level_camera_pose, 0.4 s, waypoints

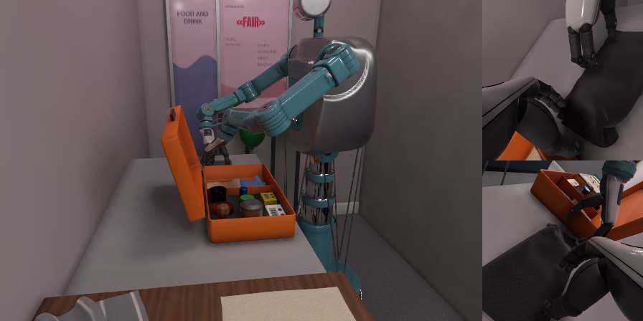R -138 503 1541, 0 100 0, 14 0 -99, 62, tips 15 8 124, 21 85 125, 4 86 125. L -96 489 1387, 16 99 -3, 96 -16 -23, 61, tips 15 -9 125, 21 -85 125, 4 -85 125. Base. Camera 1340, 0 31 95, 100 0 0
R466626635500600500514500401062t500500500i500500500m500500500 L476622597516599497596484477061t500500500i500500500m500500500 B500500500

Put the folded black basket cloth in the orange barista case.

R464623634500600500514500401063 L484617605507600495575492435061t500499500
